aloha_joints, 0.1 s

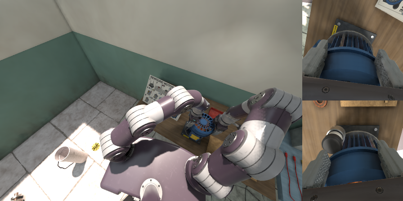R joints 26 24 38 96 0 22 -112, 379 -350 200, 1 0 -100, -100 8 -1, 81. L joints -48 52 16 69 0 43 -46, 392 -179 198, 0 0 -100, 100 -7 0, 81. Torso joints 849. Base. Camera 9 17 914, 55 16 -82, 27 -96 0
[-0.834, 0.911, 0.277, 1.208, 0.001, 0.751, -0.806, 0.86, 0.462, 0.421, 0.659, 1.677, -0.004, 0.377, -1.950, 0.86, 0.849, 0.000, 0.000, 0.000]

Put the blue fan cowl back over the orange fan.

[-0.845, 0.927, 0.268, 1.186, -0.003, 0.757, -0.814, 0.85, 0.445, 0.429, 0.663, 1.674, -0.006, 0.374, -1.926, 0.86, 0.849, 0.000, 0.000, 0.000]
